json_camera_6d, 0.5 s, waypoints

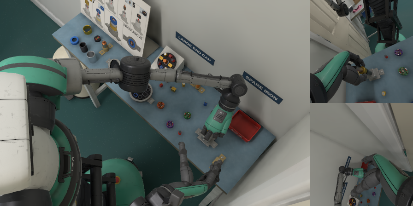R 120 139 799, 25 -77 58, 85 46 25, 96, tips 15 -12 123, 21 106 124, 4 106 125, -13 107 122, -28 104 102. L 201 97 1111, 3 41 91, 54 -77 33, 23, tips 15 -27 124, 24 -65 125, 6 -65 125, -10 -41 66, -21 -39 60. Base. Camera 1166, -3 -41 -91
{"right": {"position": [0.120, 0.139, 0.799], "rotation": [0.458, -0.438, -0.774, 0.854, 0.458, 0.246], "gripper": 0.096, "thumb": [0.015, -0.012, 0.123], "index": [0.021, 0.106, 0.124], "middle": [0.004, 0.106, 0.125], "ring": [-0.013, 0.107, 0.122], "little": [-0.028, 0.104, 0.102]}, "left": {"position": [0.201, 0.097, 1.111], "rotation": [-0.840, -0.482, 0.249, 0.541, -0.774, 0.329], "gripper": 0.023, "thumb": [0.015, -0.027, 0.124], "index": [0.024, -0.065, 0.125], "middle": [0.006, -0.065, 0.125], "ring": [-0.010, -0.041, 0.066], "little": [-0.021, -0.039, 0.060]}, "base": [0.000, 0.000, 0.000]}

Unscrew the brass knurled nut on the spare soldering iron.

{"right": {"position": [0.120, 0.139, 0.799], "rotation": [0.458, -0.438, -0.774, 0.854, 0.458, 0.246], "gripper": 0.096, "thumb": [0.015, -0.012, 0.123], "index": [0.021, 0.106, 0.124], "middle": [0.004, 0.106, 0.125], "ring": [-0.013, 0.107, 0.122], "little": [-0.028, 0.104, 0.102]}, "left": {"position": [0.201, 0.097, 1.111], "rotation": [-0.847, -0.472, 0.244, 0.530, -0.780, 0.332], "gripper": 0.005, "thumb": [0.016, -0.036, 0.122], "index": [0.023, -0.060, 0.124], "middle": [0.006, -0.059, 0.124], "ring": [-0.010, -0.041, 0.063], "little": [-0.021, -0.039, 0.058]}, "base": [0.000, 0.000, 0.000]}
